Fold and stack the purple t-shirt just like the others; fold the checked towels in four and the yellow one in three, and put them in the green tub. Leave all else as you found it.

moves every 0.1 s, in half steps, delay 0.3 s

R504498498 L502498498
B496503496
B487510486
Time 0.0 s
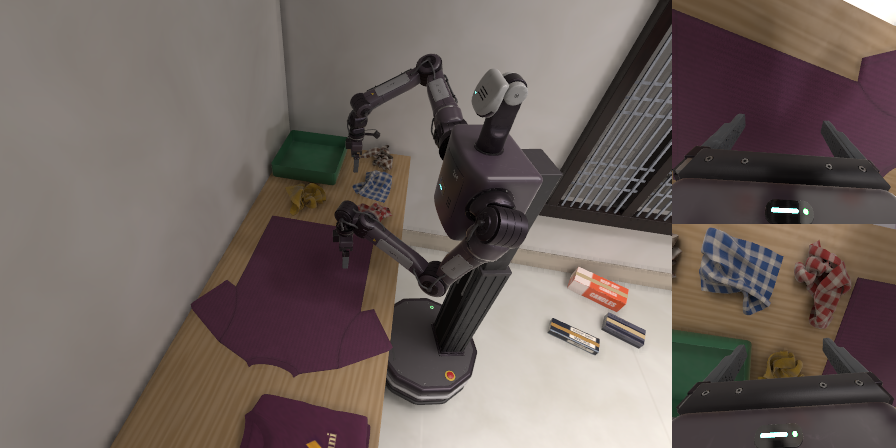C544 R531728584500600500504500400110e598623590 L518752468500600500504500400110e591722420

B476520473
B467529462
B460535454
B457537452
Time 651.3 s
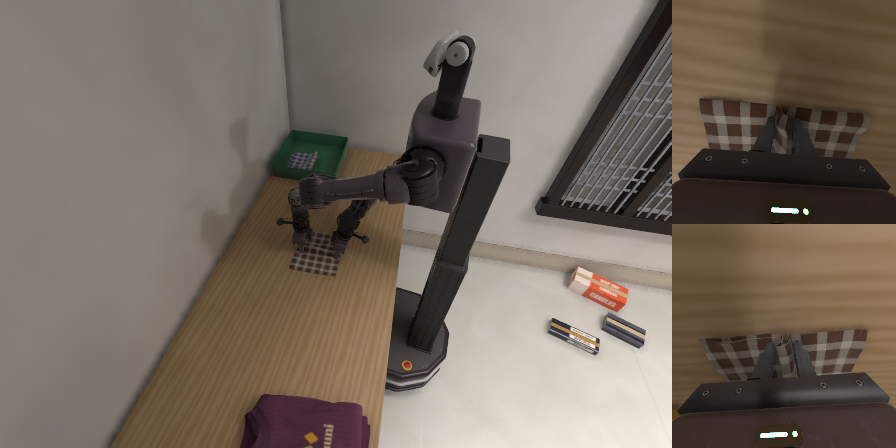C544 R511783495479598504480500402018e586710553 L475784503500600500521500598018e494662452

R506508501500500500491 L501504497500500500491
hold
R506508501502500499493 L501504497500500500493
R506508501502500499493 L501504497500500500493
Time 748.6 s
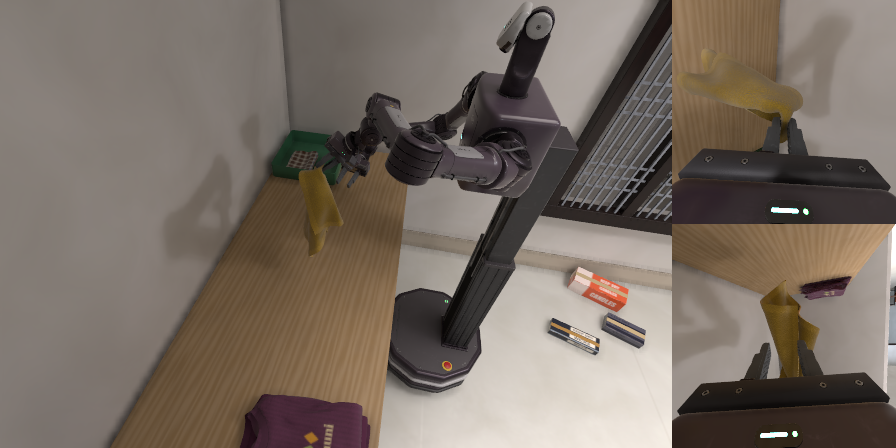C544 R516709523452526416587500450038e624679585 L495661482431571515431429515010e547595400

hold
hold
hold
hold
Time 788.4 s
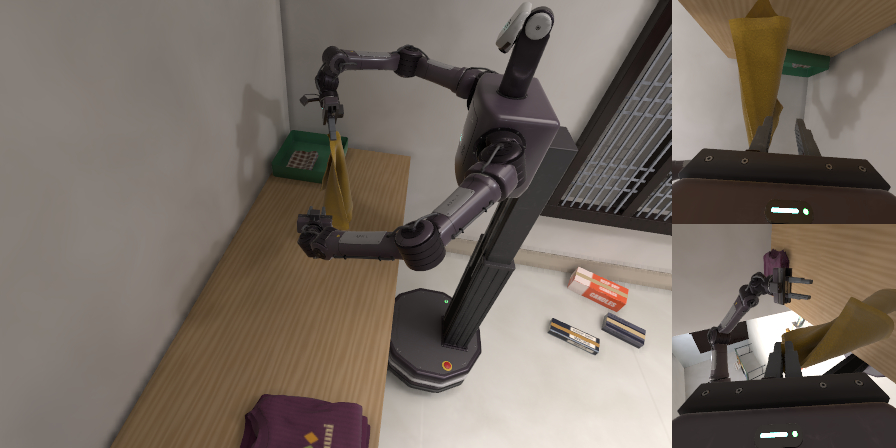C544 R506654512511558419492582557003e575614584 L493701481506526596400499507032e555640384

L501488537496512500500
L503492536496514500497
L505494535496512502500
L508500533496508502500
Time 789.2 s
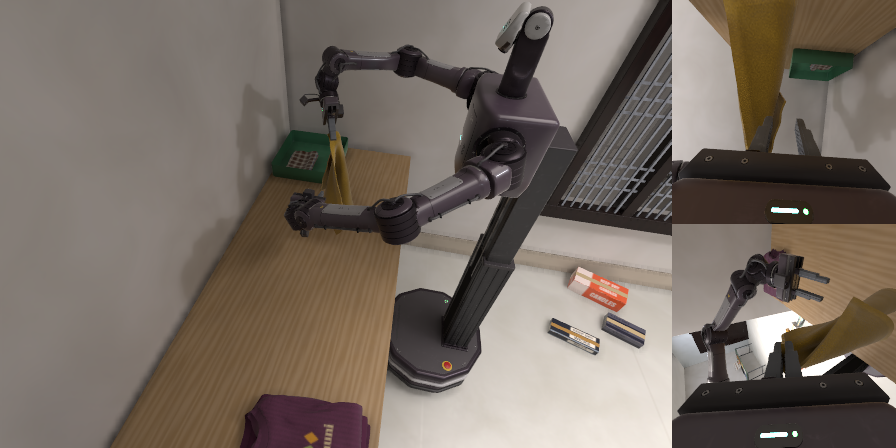C544 R506654512511558419492582557003e575614584 L492698497523533592403500525028e545636400

L507508515
L506504508
hold
L504498500
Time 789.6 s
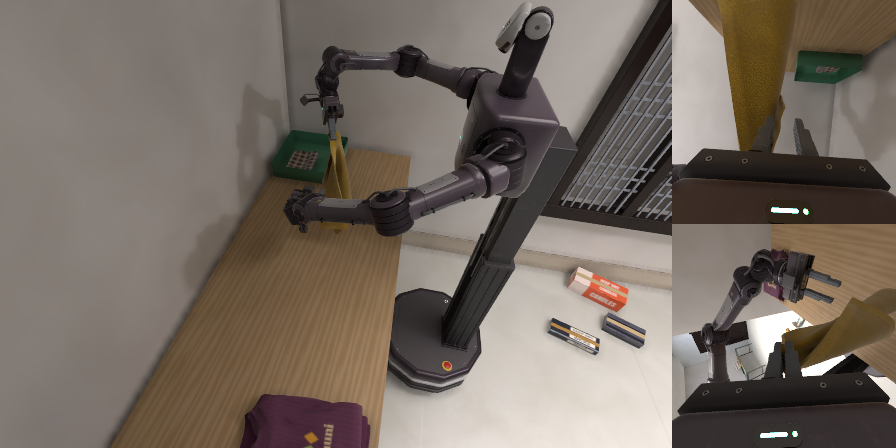C544 R506654512511558419492582557003e575614584 L493700502527534590404500529028e543637405

hold
hold
L503498503
L505500506
L507502510
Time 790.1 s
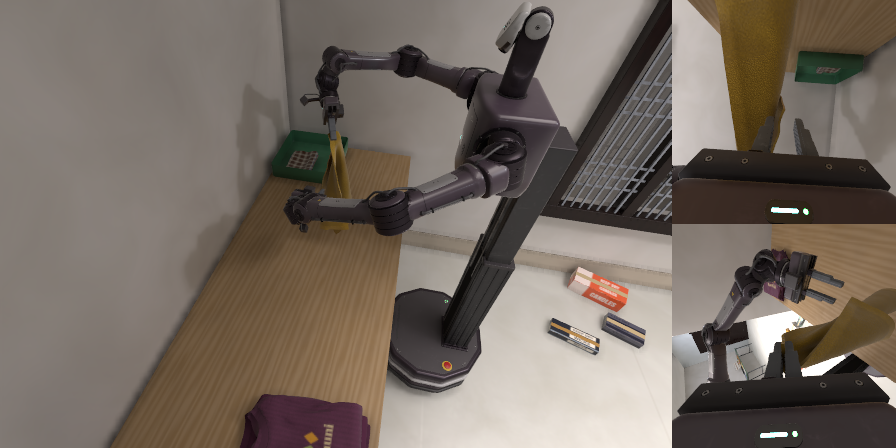C544 R506654512511558419492582557003e575614584 L493700502527534590404500529028e543637405

L508502512
L507504516
L507506521
L507506521
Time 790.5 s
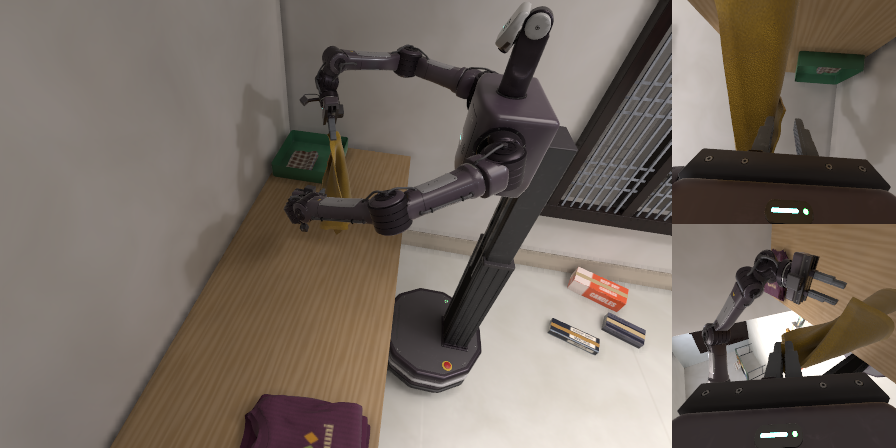C544 R506654512511558419492582557003e575614584 L494701504527534590404500529028e542638406

L507504521
L506506519
L508506518
L508504518
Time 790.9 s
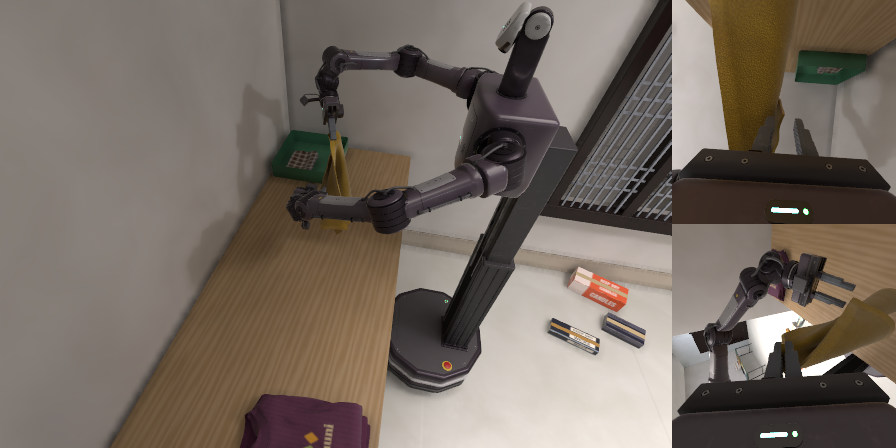C544 R506654512511558419492582557003e575614584 L495703509527534590404500529028e542639409

L507502515
L505502511
hold
L503498503
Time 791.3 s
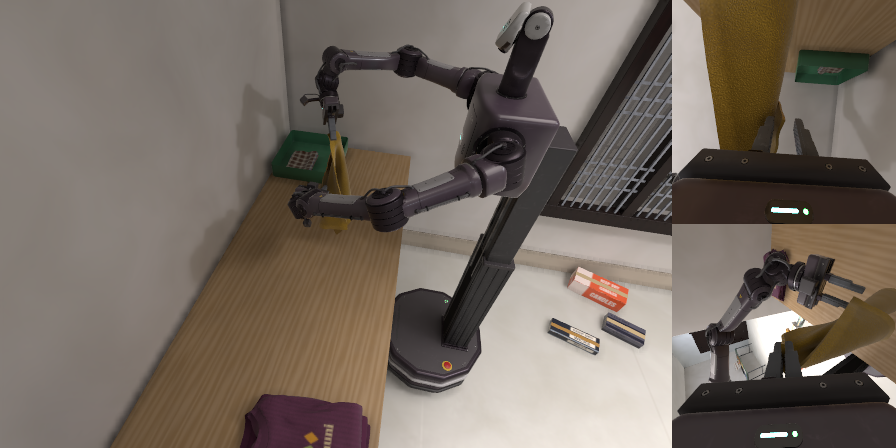C544 R506654512511558419492582557003e575614584 L495704513527534590404500529028e541641412

hold
hold
L504498498
hold
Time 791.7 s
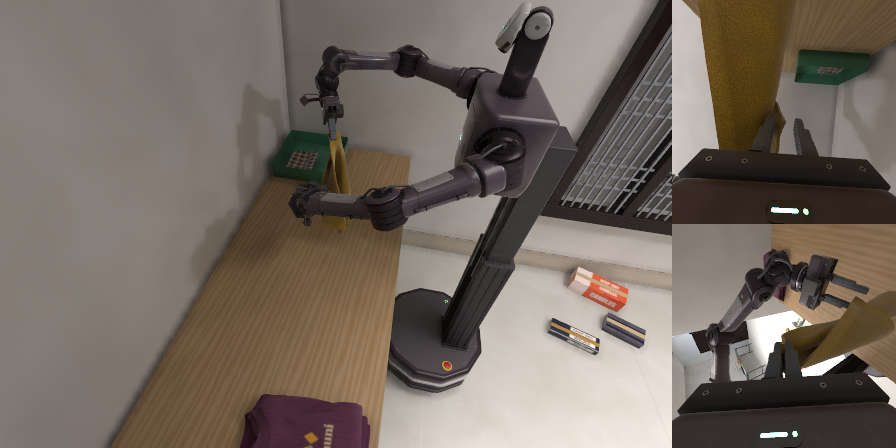C544 R506654512511558419492582557003e575614584 L496704514527534590404500529028e541641413

hold
L504498498
L503498497
hold
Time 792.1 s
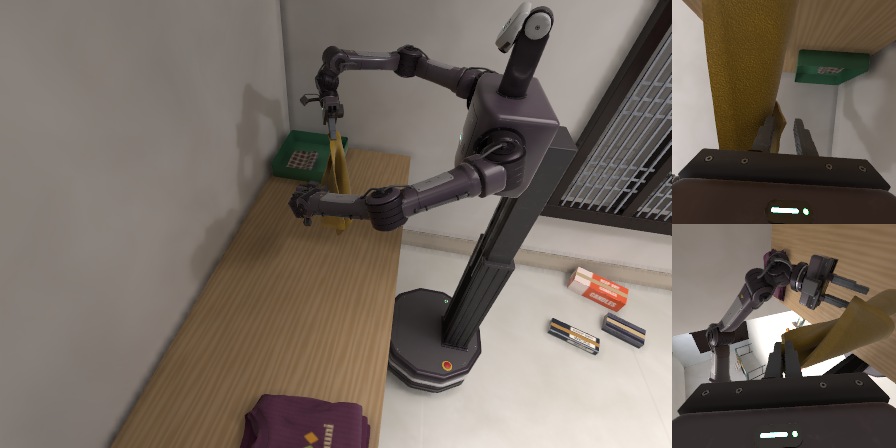C544 R506654512511558419492582557003e575614584 L496705514527534590404500529028e541641413

hold
hold
hold
hold
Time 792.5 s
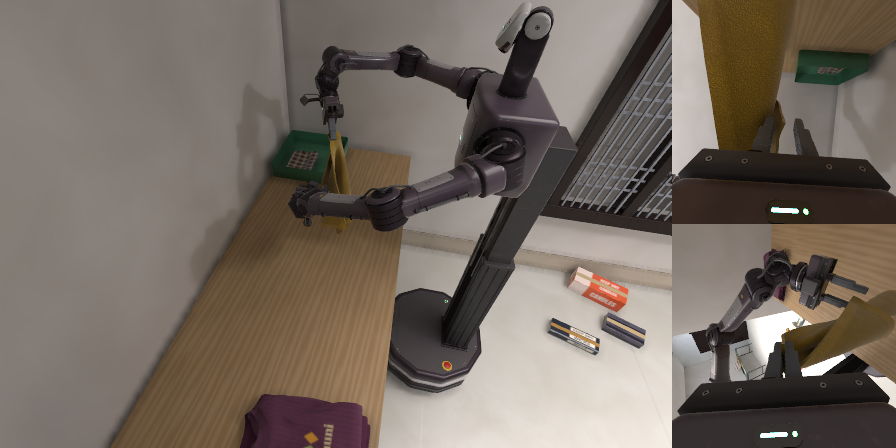C544 R506654512511558419492582557003e575614584 L495705513527534590404500529028e541641413

hold
hold
hold
hold
